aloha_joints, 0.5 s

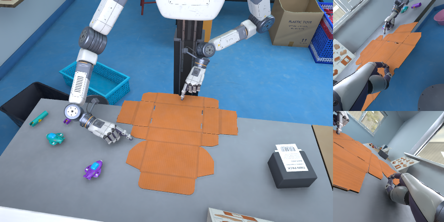R joints 26 33 -39 43 128 -68 -117, 513 -247 748, 14 48 -87, 24 83 50, 0, tips 32 78 95, 28 110 121, 5 40 64, -10 38 59, -22 38 54. L joints -34 23 -49 120 -40 -49 45, 188 35 769, 5 -2 -100, -93 36 -6, 0, tips 33 -78 95, 29 -109 121, 5 -40 64, -10 -38 58, -22 -38 54. Torso joints 799. Base. Camera 1093 57 1608, -67 -11 -74, -14 99 -1
[-0.587, 0.409, -0.857, 2.087, -0.690, -0.857, 0.789, 0.00, 0.033, -0.078, 0.095, 0.029, -0.109, 0.121, 0.005, -0.040, 0.064, -0.010, -0.038, 0.058, -0.022, -0.038, 0.054, 0.456, 0.584, -0.686, 0.747, 2.226, -1.179, -2.036, 0.00, 0.032, 0.078, 0.095, 0.028, 0.110, 0.121, 0.005, 0.040, 0.064, -0.010, 0.038, 0.059, -0.022, 0.038, 0.054, 0.799, 0.000, 0.000, 0.000]

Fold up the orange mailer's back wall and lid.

[-0.578, 0.397, -0.844, 2.016, -0.704, -0.804, 0.821, 0.00, 0.033, -0.078, 0.095, 0.029, -0.110, 0.121, 0.005, -0.040, 0.064, -0.010, -0.038, 0.058, -0.022, -0.038, 0.054, 0.412, 0.554, -0.694, 0.871, 2.183, -1.070, -1.971, 0.00, 0.032, 0.078, 0.094, 0.028, 0.110, 0.121, 0.005, 0.040, 0.064, -0.010, 0.038, 0.059, -0.022, 0.037, 0.054, 0.799, 0.000, 0.000, 0.000]
